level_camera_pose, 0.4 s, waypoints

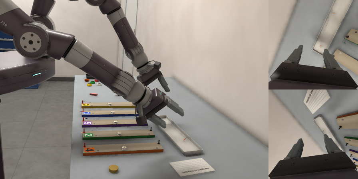R 150 333 804, 77 57 28, -63 72 28, 70. L 139 337 1070, 57 82 -4, -73 49 -48, 71. Camera 1286, 2 29 96, 100 -7 0
R538583451577557528437572528070 L535584517557582496427549452071

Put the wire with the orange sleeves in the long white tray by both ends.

done
